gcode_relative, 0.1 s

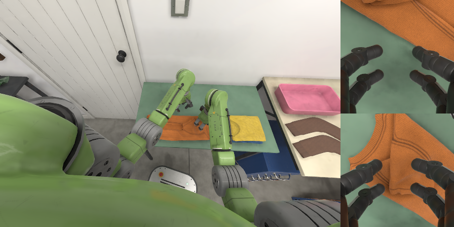R 455 -71 879, 0 0 -100, -82 57 0, 36, tips 18 -26 147, 18 26 147, -18 26 146, -18 -26 147. L 530 85 881, 0 0 -100, -71 70 0, 36, tips 18 26 146, 18 -26 146, -18 -26 146, -18 26 147. Base. Camera 96 19 1569, 46 15 -87, 30 -95 0

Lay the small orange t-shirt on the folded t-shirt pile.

T1 G91 G1 X0.0 Y0.0 Z0.0 A0.0 B0.0 C0.0 S36.1
T2 G91 G1 X-0.2 Y0.4 Z0.1 A0.0 B0.0 C0.0 S36.3
M100 (base) -3.3 7.3 -3.3
